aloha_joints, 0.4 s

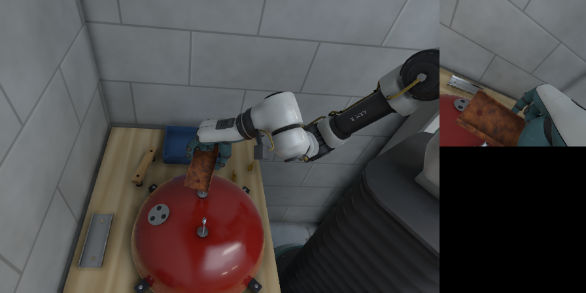R joints 8 23 129 -10 -101 46, 419 -383 273, 17 -9 -98, 69 -70 19, 35, tips 15 12 125, 16 79 125, 6 45 63, -10 42 57, -22 42 51. Torso joints 433. Base. Camera 676 -37 808, -44 -51 -74, -82 56 11
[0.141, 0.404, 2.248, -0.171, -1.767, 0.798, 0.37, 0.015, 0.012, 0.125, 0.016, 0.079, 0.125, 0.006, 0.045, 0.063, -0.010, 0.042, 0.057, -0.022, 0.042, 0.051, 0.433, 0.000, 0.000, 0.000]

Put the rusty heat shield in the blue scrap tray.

[-0.159, 0.648, 2.232, -0.244, -1.596, 1.326, 0.21, 0.016, 0.030, 0.123, 0.017, 0.061, 0.122, 0.006, 0.044, 0.063, -0.011, 0.042, 0.056, -0.022, 0.042, 0.051, 0.433, 0.000, 0.000, 0.000]
